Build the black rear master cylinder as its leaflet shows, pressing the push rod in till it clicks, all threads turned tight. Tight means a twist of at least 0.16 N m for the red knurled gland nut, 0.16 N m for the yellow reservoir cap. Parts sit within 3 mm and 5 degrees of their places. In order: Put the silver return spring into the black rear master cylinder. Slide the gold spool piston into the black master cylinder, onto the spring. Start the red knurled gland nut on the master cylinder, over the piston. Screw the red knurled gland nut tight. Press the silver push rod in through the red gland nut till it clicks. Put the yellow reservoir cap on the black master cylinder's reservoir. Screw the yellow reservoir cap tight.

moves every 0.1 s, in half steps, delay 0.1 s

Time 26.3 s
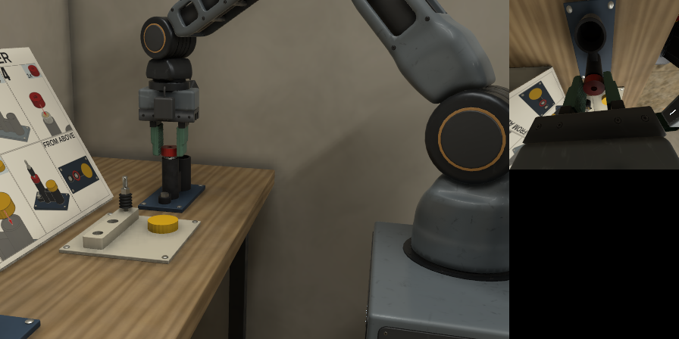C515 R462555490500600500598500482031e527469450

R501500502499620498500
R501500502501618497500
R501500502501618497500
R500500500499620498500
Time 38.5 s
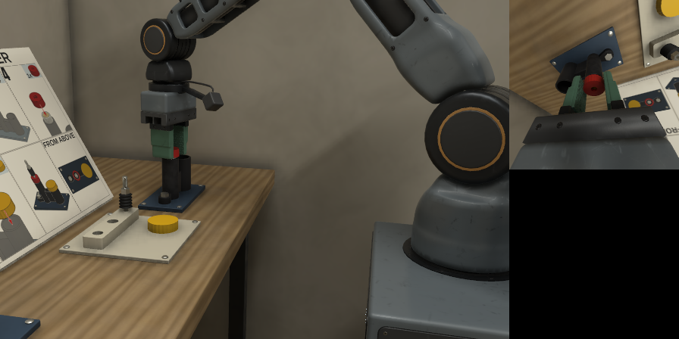C515 R462556490500600500447500415031e527470450

R500500500502616499500
R501500502501616497500
R501500502501616497500
R500500500502618499500
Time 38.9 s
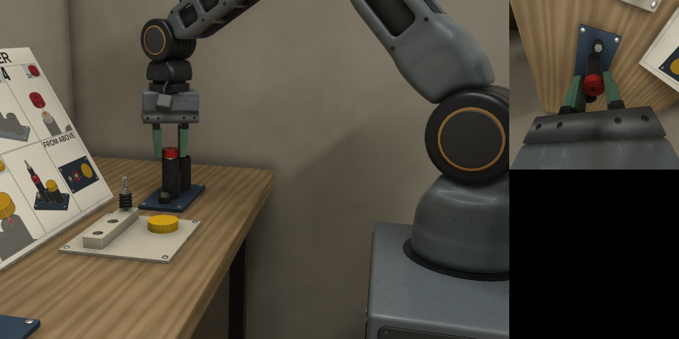C515 R462556490500600500401500486031e527470450

R500500500502618499500
R500500500500616500500
R500500500500616500500
R500500500499618498500
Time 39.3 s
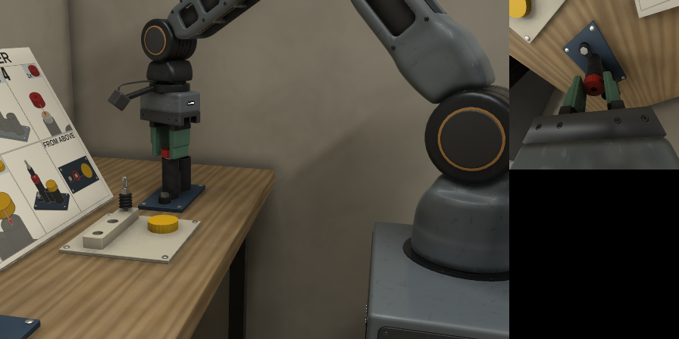C515 R462556490500600500426500567031e527470450

R500500500499618498500
R500500500499618498500
R500500500499616498500
R500500500500590500510
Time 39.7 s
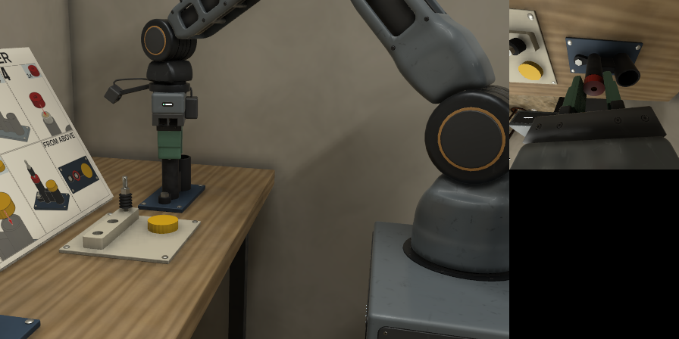C515 R462556490500600500504500600031e527470450

R500500500500546500500
hold
hold
hold
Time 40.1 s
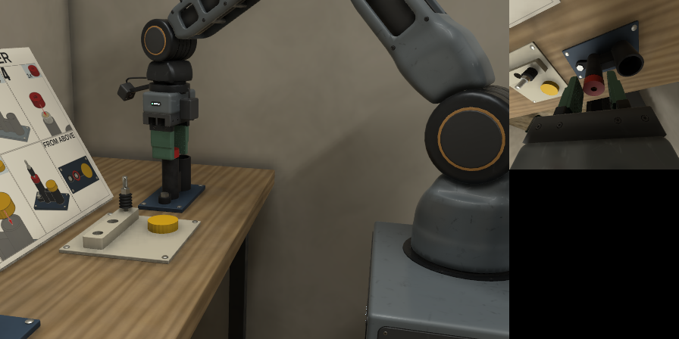C515 R462556490500600500534500594041e527470450

hold
R500500500500474500500
R500500500500430500500
R500500500500398500500
R500500500500388500500
